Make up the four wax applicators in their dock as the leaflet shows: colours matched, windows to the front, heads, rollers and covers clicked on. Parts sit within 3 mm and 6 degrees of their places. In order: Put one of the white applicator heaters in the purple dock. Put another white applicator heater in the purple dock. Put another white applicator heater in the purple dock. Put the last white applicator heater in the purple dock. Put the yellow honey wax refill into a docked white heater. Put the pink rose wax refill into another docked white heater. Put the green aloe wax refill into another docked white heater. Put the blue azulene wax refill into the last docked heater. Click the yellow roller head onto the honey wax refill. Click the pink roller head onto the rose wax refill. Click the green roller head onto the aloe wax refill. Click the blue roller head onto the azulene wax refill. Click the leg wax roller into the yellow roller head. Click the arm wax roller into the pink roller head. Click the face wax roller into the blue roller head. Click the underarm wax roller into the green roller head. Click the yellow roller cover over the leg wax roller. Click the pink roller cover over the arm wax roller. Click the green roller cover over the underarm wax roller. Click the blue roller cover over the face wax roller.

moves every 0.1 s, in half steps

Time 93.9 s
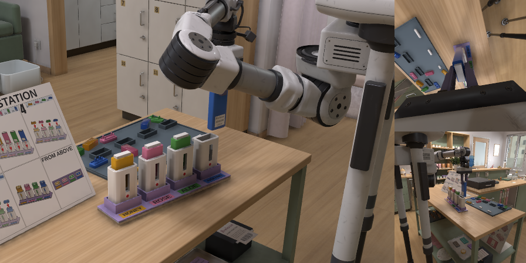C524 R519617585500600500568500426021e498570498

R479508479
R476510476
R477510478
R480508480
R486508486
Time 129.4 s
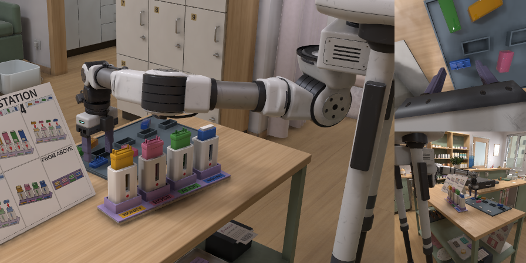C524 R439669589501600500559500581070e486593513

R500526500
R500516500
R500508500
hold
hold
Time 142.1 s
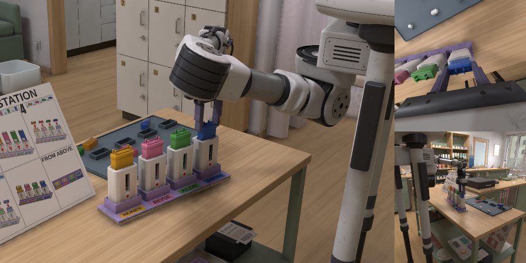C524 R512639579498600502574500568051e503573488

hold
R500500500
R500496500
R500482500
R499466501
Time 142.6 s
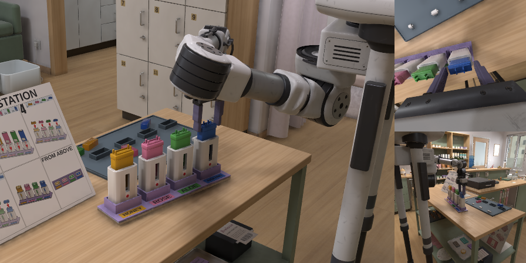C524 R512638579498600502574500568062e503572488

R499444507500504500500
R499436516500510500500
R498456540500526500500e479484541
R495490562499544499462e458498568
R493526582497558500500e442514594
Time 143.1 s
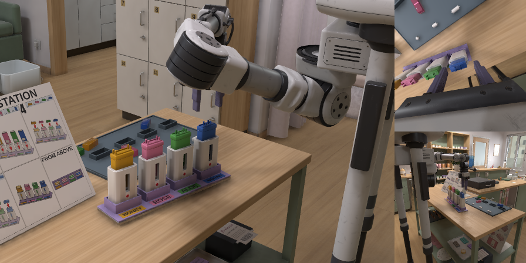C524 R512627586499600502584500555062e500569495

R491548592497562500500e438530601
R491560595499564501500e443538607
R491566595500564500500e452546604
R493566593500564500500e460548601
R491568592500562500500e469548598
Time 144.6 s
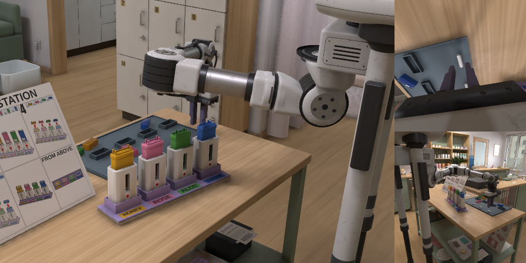C524 R508662638500600499579499439024e484593551

hold
R500506500
R500518500
R500530500
R500538500
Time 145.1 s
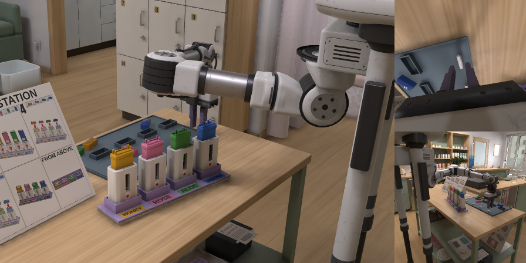C524 R507665637500600500579500439024e483595551

R500538500
R500532500
R500524500
R500514500
R500506500
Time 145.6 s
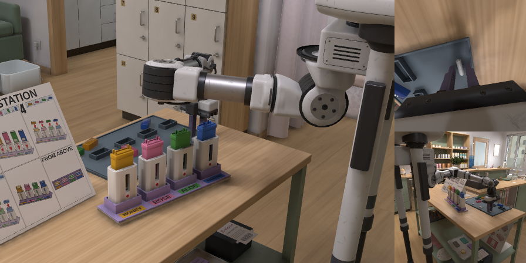C524 R507672637500600499579499439024e483599552

R500502500
hold
R500500500501500499476
R500500500
Re500492497
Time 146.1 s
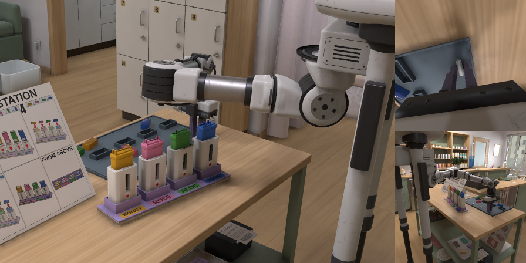C524 R507673637501600500579499439012e483599551

hold
hold
hold
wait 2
R499484496
R496466487
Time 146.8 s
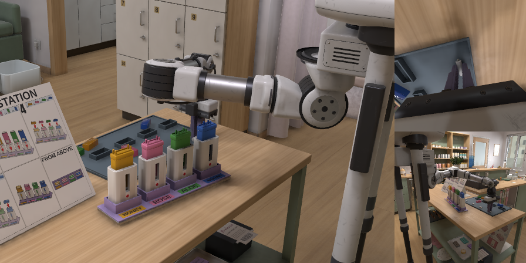C524 R507672637501600500579499439010e483598551

R485446461500502500500
R475438434500504500500e499460429
R466440414500504500500
R465446404497504500500
R465452401499506499500e513474395
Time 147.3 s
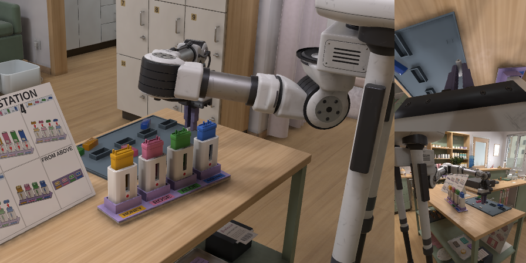C524 R501658621501600500578500437010e483590533

R462452401e520472394
R463452400500504500500e527476395
R463452400499504501500e533480398
R463452403497506500500e537482402
R463452403499506499500e543484405
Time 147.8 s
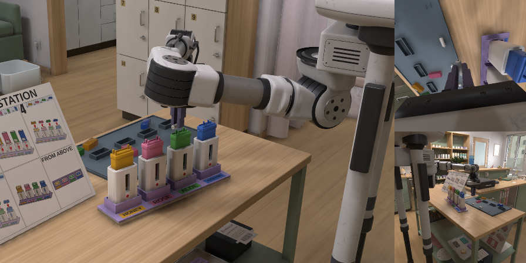C524 R493647599500600501575500434010e490584506

R465452401499506499500e547488409
R463452400500504500500e553490412
R463452400500504500500e554492422
R462452401500504500500e556494426
R465452401499506499500e556496431
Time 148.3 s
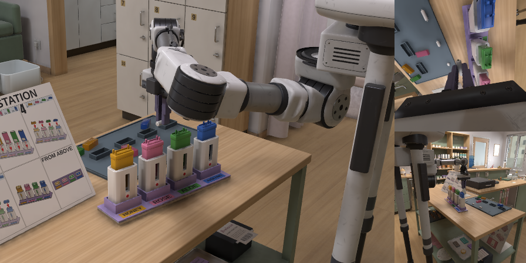C524 R484635575501600501572500431010e503582484

R465452401e554494441
R465454401499504501500e553496448
R463458403499504501500e550498454
R466478408500506500500e549498458
R471500421e549482467
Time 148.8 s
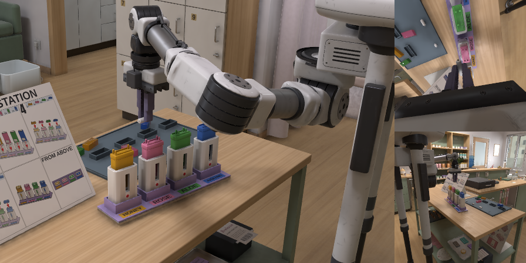C524 R474623551500600501569500428010e517582471

R480522449e535484478
R491530475
R497524494499502501500
hold
R500502500
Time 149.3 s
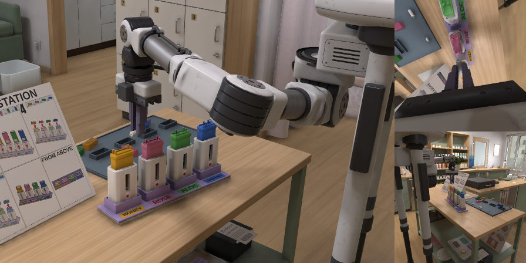C524 R471628541500600500568500427010e521581467

hold
hold
R494502494
R489504489
R481506482
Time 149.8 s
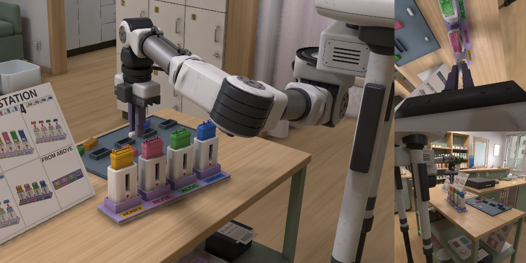C524 R470628541500600500568500427010e522582467

R477510478
R471510475
R471510475
R479508479
R484508485
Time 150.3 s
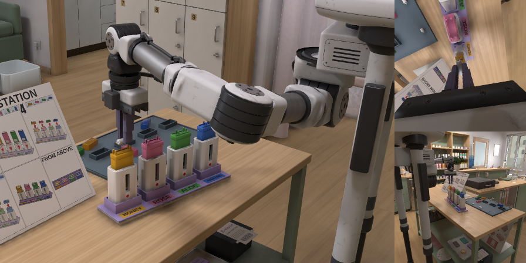C524 R464631535500600501568500427010e521584466

R491510492e500500500
R497514497
R500514500
R501514501
R500514500
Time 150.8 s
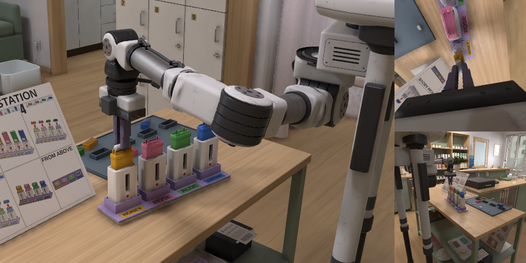C524 R463634534500600500568500427010e522585466

R500514500
hold
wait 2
R500500500500500500510
R500500500500500500505
hold
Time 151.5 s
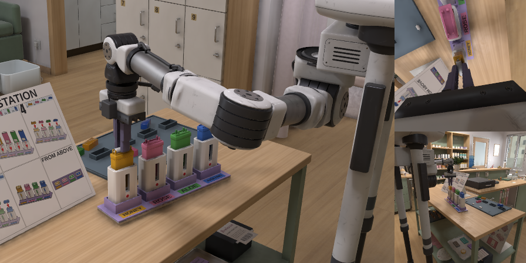C524 R463636534500600500568500427010e522586466

hold
hold
R500492500
R500486500
R500486500
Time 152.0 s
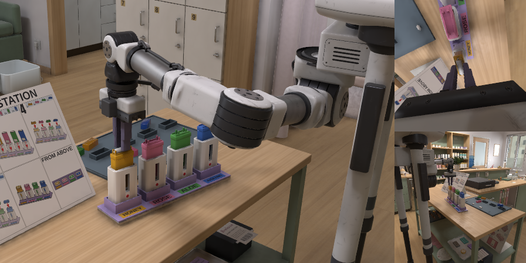C524 R463634534500600500568500427015e522586466

R500492500
hold
hold
R500500500500500500484
hold
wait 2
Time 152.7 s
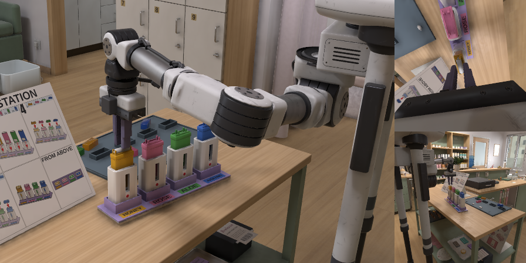C524 R463633534500600500568500427015e522586466

hold
hold
hold
R500504500
R500510500
R500516500
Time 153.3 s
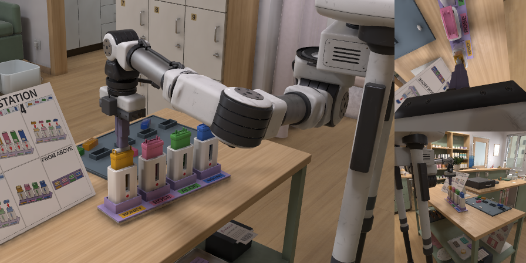C524 R463634534500600500568500427000e522586466

R500520500e500502500
R500526500
R500534500
R499534499
R499534499
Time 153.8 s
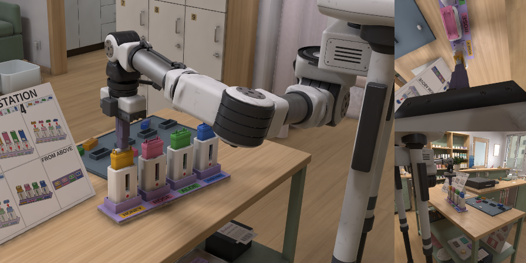C524 R463634534499600501568501427000e522586466

hold
hold
R499518499
R500502500
R499484501
R503468506
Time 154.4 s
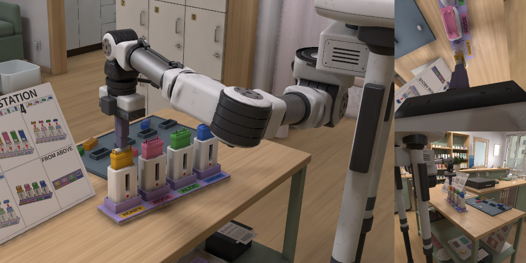C524 R462633534500600500568500427000e522586466

R509448523500498500500e492468514
R516442544500496500524e486456523
R522462569500496500500e472466531
R531490589500496500500e462476539
R534518600501494499500e455492540
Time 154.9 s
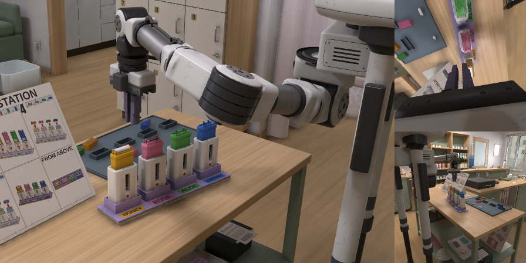C524 R467624546500600500570500428010e517578472

R534532600500494500500e452494546
R534544597500494500500e450504549
R534548594500496500500e448506553
R532554593501496499500e447510560
R531554594501496499500e448510561
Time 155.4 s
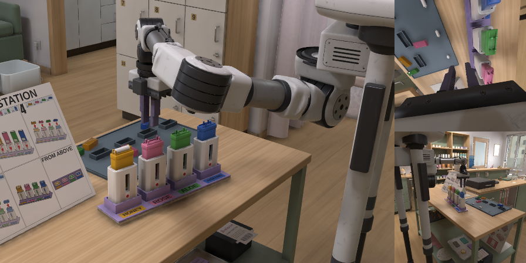C524 R476636573501600500573499432024e504578485

R532554593500494500500e448514567
R532552593501494501500e451514573
R532554593e453516577
R529554593500496500500e454520581
R529554593500494500500e457522587
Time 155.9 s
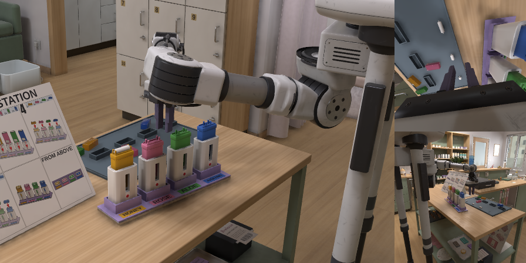C524 R484649596501600499576499435024e492582504

R532554593e463524590
R532552590501494501500e469526589
R531550586e474528587
R523540568501496499500e484518571
R516526546e491512547
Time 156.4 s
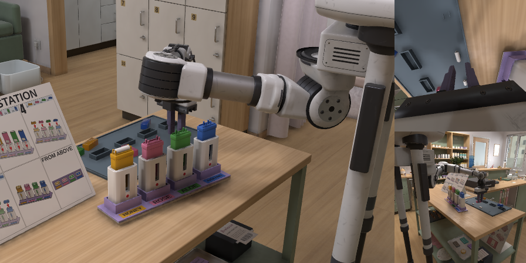C524 R492661616501600499579499438024e484588526

R507512524501498501500e496506524
hold
hold
hold
R499512499
R499524499
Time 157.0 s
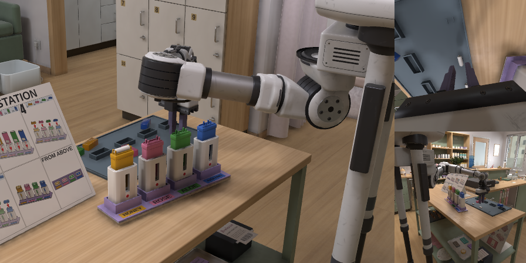C524 R492662618500600500579500439024e484589529

R499536499
R500538500
R500536500
R501528501
R500518500
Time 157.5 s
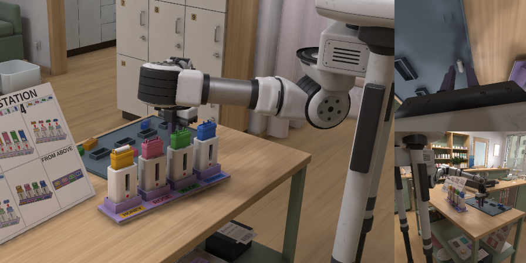C524 R492671618501600500579500439024e483594529

R500510500
hold
R500502500
R500500500500498500476
hold
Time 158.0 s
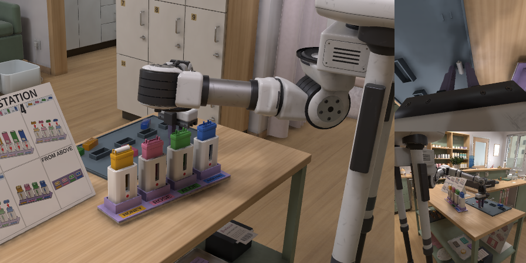C524 R492673618500600500579500439024e483595529

R500500500
hold
hold
hold
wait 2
R500484497e501488499
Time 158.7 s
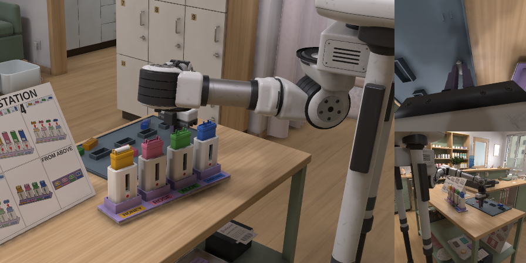C524 R492673618500600500580500439010e483595529

R500462494500502500500e504472493
R498432482e508458474
R498414465499504499500e512454456
R495408445499504499500e518454439
R495414431499506499500e525454426
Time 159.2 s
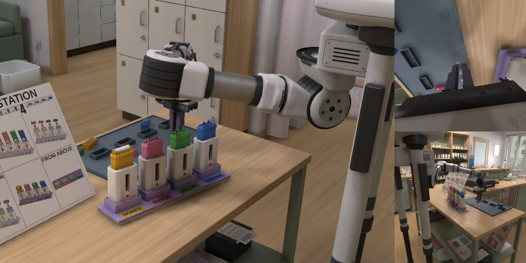C524 R492656611501600500578500438010e486586522

R493424418500506500500
R493428412500508500500
R495436405499508499500
R492442403499508499500e550478406
R492448400499508499500e555482406
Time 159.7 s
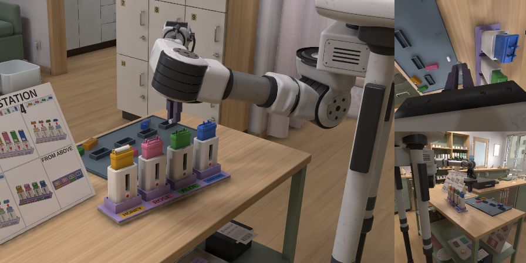C524 R490639589501600500574500433010e495578499

R492448400500508500500e561488409
R493448398500508500500e564496414
R493450398499508499500e567496420
R493462404499508499500
R495476417499506499500
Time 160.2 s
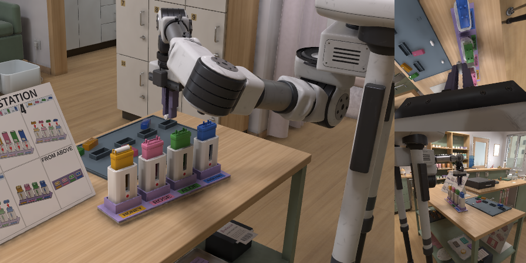C524 R488626564501600501569500428010e511577477

R495500442
R497518469500502500500
R498518490
R499508499
hold
hold
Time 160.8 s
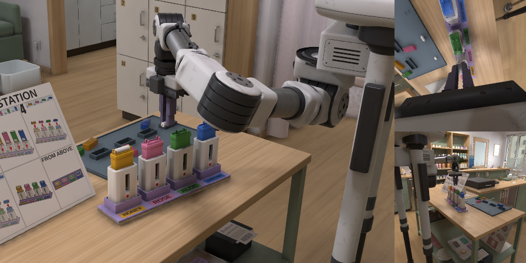C524 R487628556501600501568500426010e516581471

R496502496
R490504490
R481508482e508500494
R476510476e508504494
R471512472499500501500e508508491
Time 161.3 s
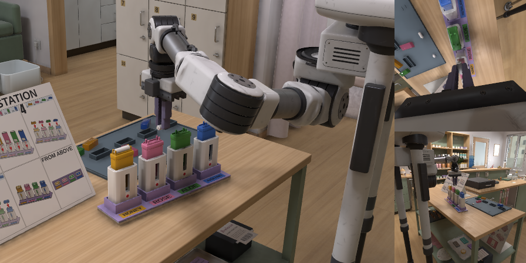C524 R484629553501600501568500426010e518582470

R471512475e506514491
R476510479e506508494
R484506485500502500500
R491508492
R497512497
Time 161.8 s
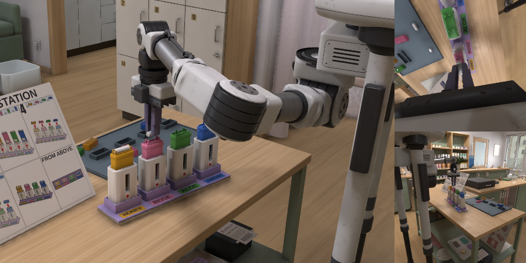C524 R479632549501600500567500426010e519584468

R500516500
R500516500
R500514500
R500512500
R500508500
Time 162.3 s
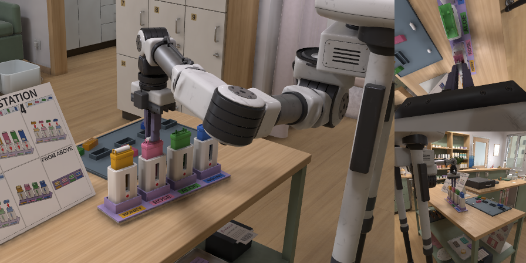C524 R479635549501600500567500426010e519586468

hold
R500500500
hold
hold
R500500500500500500510
R500500500500500500505
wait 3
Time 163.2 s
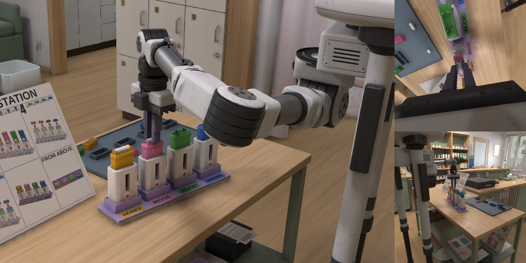C524 R479636549500600500567500426015e518586468

hold
R500496500
R500488500
R500484500
R500488500
hold
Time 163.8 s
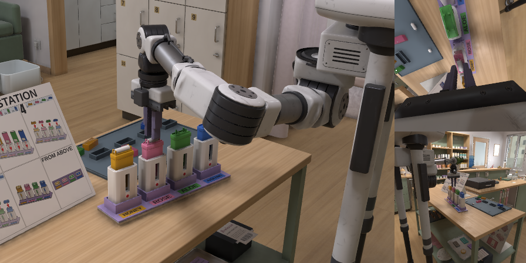C524 R479633549500600500567500426015e519585468

hold
R500500500500500500484
hold
hold
hold
hold
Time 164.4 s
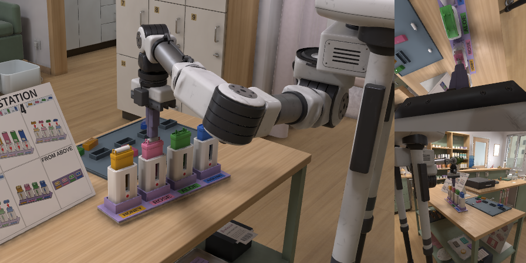C524 R479633549500600500567500426000e519585468

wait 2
R500504500
R500510500
R500516500
R500518500e501502499
R500526500
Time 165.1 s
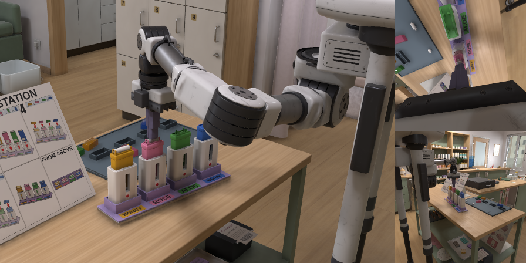C524 R479634549500600500567500426000e519586468

R500532500
R500534500
hold
hold
R499518499
R499502499
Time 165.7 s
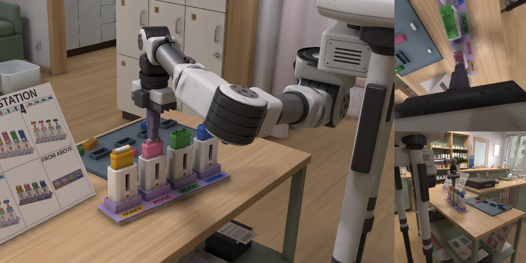C524 R479634549500600501567501426000e519586468

R497486503
R497472511499498499500
R493464533500492500500e476468527
R485470555500488500530e461464543
R478494579500484500500
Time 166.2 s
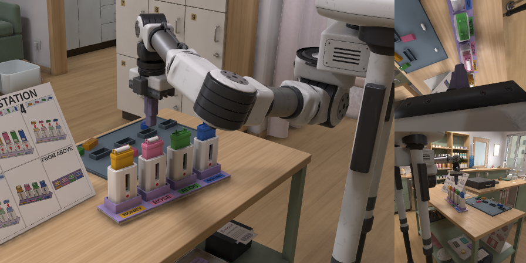C524 R477629555501600500570500429000e514581473

R477520589500482500500
R478550582500484500500
R481574565501488501500e453524549
R488594544501492501500e466534532
R493602527501494501500e476544519
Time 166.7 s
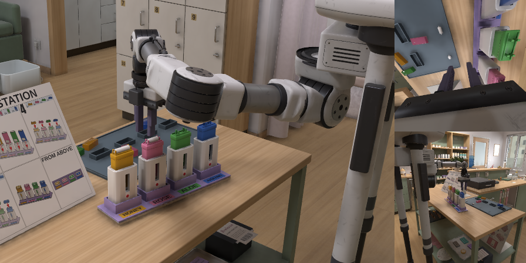C524 R473644573501600500579499438030e501584487

R497604511e485552507
R499598504e490550502
R500578500e496534499
R500552500500500500500e496526501
R499526499e497516503
